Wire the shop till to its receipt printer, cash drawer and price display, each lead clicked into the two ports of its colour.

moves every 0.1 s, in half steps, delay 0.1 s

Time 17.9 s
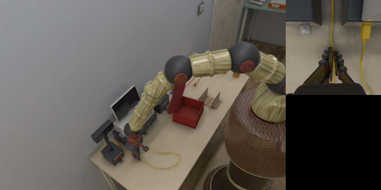C544 R457778406496600503557500582002e520621407

R558494451
R558494451
R558494451
R560496450
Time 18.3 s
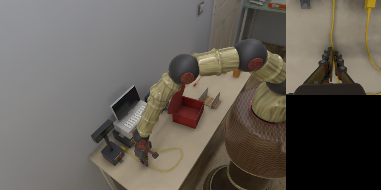C544 R468777395495600503557500582002e524615400

R561498452
R560500453
R555498457
R545500467
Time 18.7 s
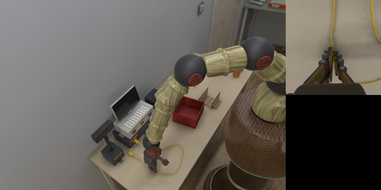C544 R480777385496600503557500582002e527611392

R531498478
R517498489
hold
hold
